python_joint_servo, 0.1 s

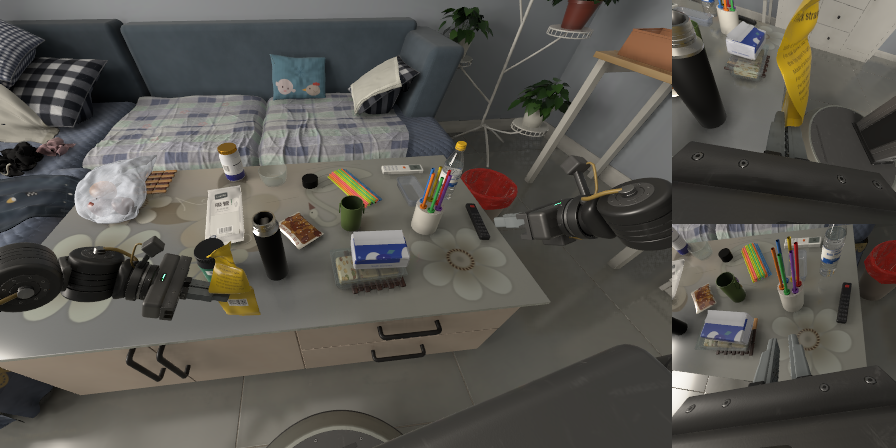R joints 97 104 -86 143 -60 -17 -59, 399 -477 708, 70 6 -71, 8 -100 0, 14. L joints 85 48 -108 108 -22 31 -122, 456 110 619, -18 -86 -47, -98 20 2, 2. Torso joints 400. Base. Camera 130 -23 1097, 67 -21 -72, -30 -95 0
right.servo_j([1.694, 1.809, -1.501, 2.492, -1.046, -0.303, -1.038])
right.gripper.move(0.014)
left.servo_j([1.480, 0.842, -1.878, 1.892, -0.381, 0.536, -2.130])
left.gripper.move(0.002)
torso.move(0.400)
base.move(0.000, 0.000, 0.000)

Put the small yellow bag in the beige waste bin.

right.servo_j([1.684, 1.822, -1.539, 2.490, -0.999, -0.330, -1.071])
left.servo_j([1.472, 0.850, -1.879, 1.908, -0.371, 0.512, -2.150])
left.gripper.move(0.004)
torso.move(0.407)
